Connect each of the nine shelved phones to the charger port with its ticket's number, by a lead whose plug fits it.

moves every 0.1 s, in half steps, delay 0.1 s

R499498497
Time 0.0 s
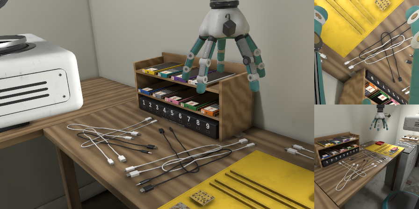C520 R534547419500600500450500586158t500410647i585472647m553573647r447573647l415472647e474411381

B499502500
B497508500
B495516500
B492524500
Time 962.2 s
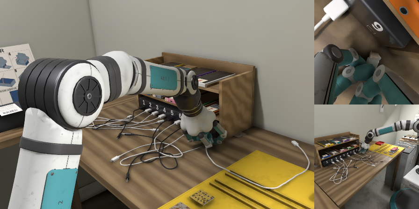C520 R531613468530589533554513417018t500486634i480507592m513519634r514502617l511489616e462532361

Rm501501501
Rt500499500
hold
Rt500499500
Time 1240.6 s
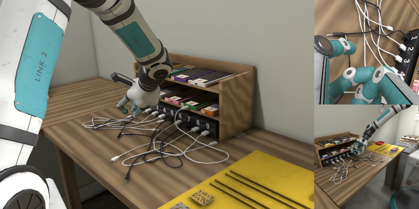C520 R476589489466574559589506544036t500463646i479507590m517523647r513502615l510491614e464485375

R487498502490472494500
R487498502488472493500
R487498502487472490500
R486498501486472488500
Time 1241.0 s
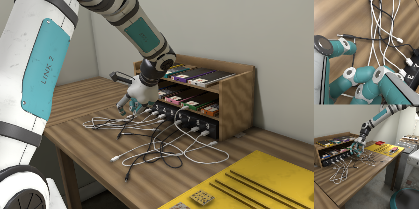C520 R473589490458581542577506564036t500463646i479507590m517523647r513502615l510491614e465490381

R485498503484474487500
R485498503484474484500
R486500501484474484500
R487498502483476481500
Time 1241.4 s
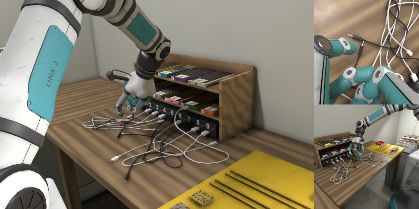C520 R470590490460588525564507576036t500463646i479507590m517523647r513502615l510491614e464493386

R487498502483478481500
R488498500486482483500
R491498500489488487500
hold
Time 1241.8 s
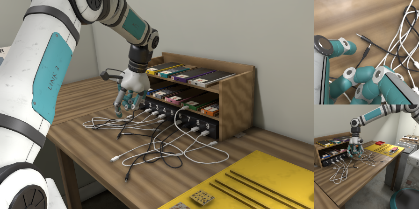C520 R468590490471595507551509585036t500463646i479507590m517523647r513502615l510491614e461499393

R498498499499498497500
hold
R499498497500500500500
Rt500502496i512495529m508511498r490494499l493509510
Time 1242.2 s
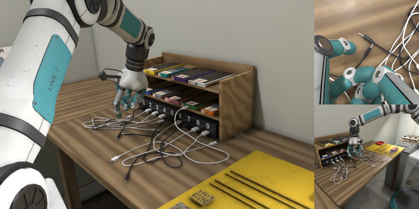C520 R468590491473596505550510586036t500463646i479507590m517523647r513502615l510491614e460499393

Rt500506489i563479562m506508494r472520517l436491538
Rt500506487i626459542m503504490r472522515l377472512
Rt500504491i628459516m498497488
Rt500503496m496494491r492507502l429479477
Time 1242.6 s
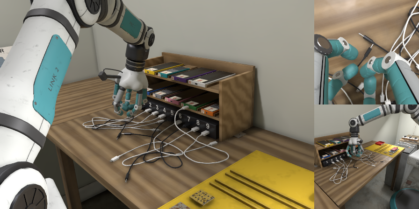C520 R468590491473596505550510586041t500468636i526491649m521529641r492516630l458484652e460499393

Rt500500499i529491483m497496496r497503501
Rt500499501i509497492
Rr498501501l499499499
Rt500500499i502499498r499501500
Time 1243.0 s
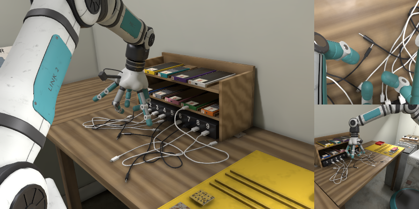C520 R468590491473596505550510586043t500470634i608465634m517524633r484524632l387464629e460499393

Ri502499498
R500498496i502499498 B500501500
R501498494i504499496 B500502500
R501496494 B500503500
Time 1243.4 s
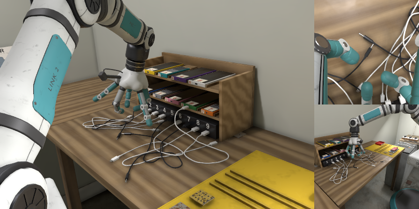C520 R468590490473596505550510586043t500470632i608465634m517524633r483524632l387463629e460499393

R503496495 B499503500
R504498493i502499498 B499503500
R504498489 B499504500
R506496490 B499505500
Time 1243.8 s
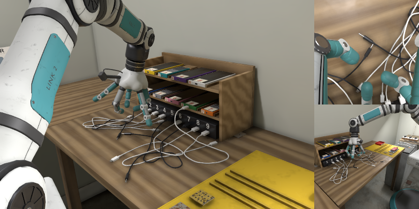C520 R468590490473596505550510586043t500470632i608465634m517524633r483524632l387463629e460498393

R506496490 B499505500
R507498488 B500506500
R508498486 B500507500
R510498487 B499507500
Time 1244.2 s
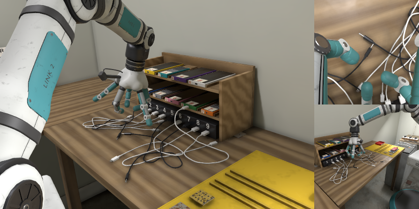C520 R468590490473596505550510586043t500470632i608465634m517524633r483524632l387463629e459497394

R509498484 B498507500
R510496483 B498508500
R511496485 B499509500
R511498485 B499509500
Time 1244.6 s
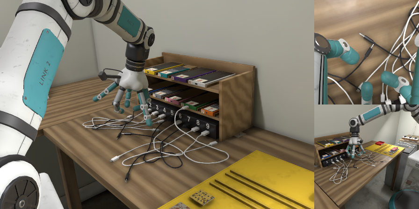C520 R468590490473596505550510586043t500470632i608465634m517524633r483524632l387463629e457495395

R512500482 B499510500
R512498479 B498510500
R513496480 B498511500
R513496480 B498511500
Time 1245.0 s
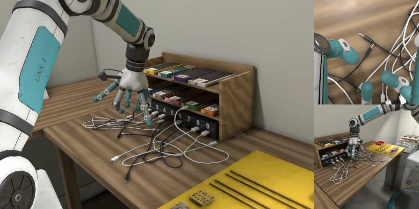C520 R468590490473596505550510586043t500470632i608465634m517524633r483524632l387463629e456494396

R513498480 B498512500
R514498478 B498512500
R515496477 B498513500
R516498475 B498513500
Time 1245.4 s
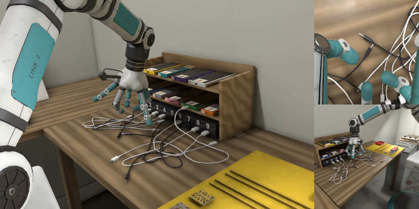C520 R468590490473596505550510586043t500470632i608465634m517524633r483524632l387463629e453492398

R515498477 B498514500
R516498475 B498514500
R518498476 B498514500
R519498474 B498514500
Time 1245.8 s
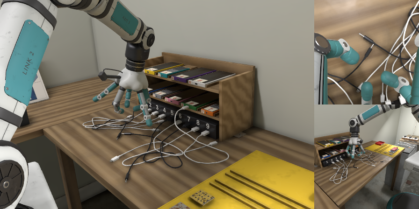C520 R468590490473596505550510586043t500470632i608465634m517524633r483524632l387463629e450490400

R519498474 B498515500
R519496474 B498515500
R519496474 B498516500
R518498471 B497516500
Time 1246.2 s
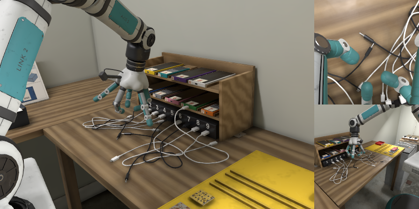C520 R468590490473596505550510586043t500470632i608465634m517524633r483524632l387463629e447488402

R518500471 B497516500
R520498472 B497516500
R520496472 B498516500
R520498472 B498516500
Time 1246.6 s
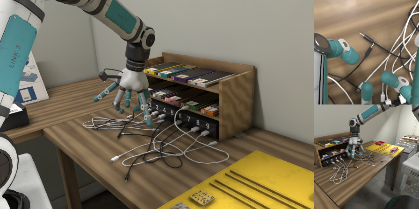C520 R468590490473596505550510586043t500470632i608465634m517524633r483524632l387463629e444486404

R521498470 B498517500
R519498470 B497517500
R521496470 B497517500
R521496470 B497517500
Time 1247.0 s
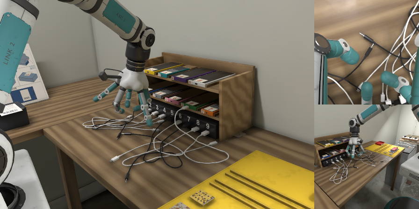C520 R468590490473596505550510586043t500470632i608465634m517524633r483524632l387463629e441485407

R521498470 B498517500
R521498470 B498517500
R521498470 B497517500
R521498470 B497517500
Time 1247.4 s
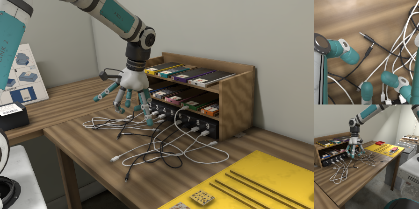C520 R468590490473596505550510586043t500470632i608465634m517524633r483524632l387463629e437483410

R521498470 B497517500
R521498470 B498518500
R521498470 B498517500
R520498472 B497517500
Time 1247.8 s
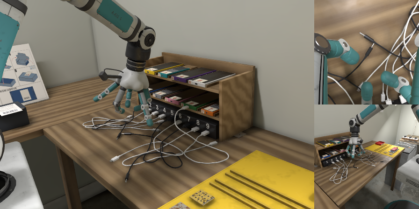C520 R468590490473596505550510586043t500470632i608465634m517524633r483524632l387463629e433482413

R521498470 B497517500
R518496471 B497517500
R520498472 B498516500
R521498470 B498516500
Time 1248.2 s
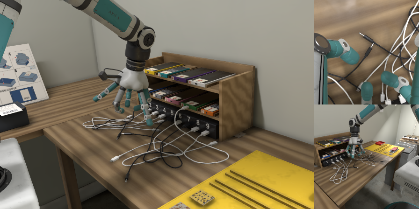C520 R468590490473596505550510586043t500470632i608465634m517524633r483524632l387463629e429481417

R520498472 B498516500
R517498473 B497516500
R517498473 B497515500
R520498472 B498515500
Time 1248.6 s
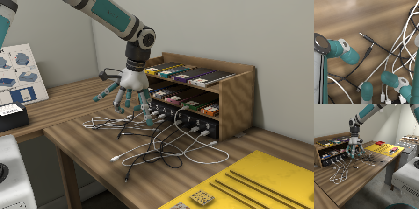C520 R468590490473596505550510586043t500470632i608465634m517524633r483524632l387463629e426481420

R519498474 B498515500
R518498476 B498515500
R516498475 B498514500
R516498475 B498514500
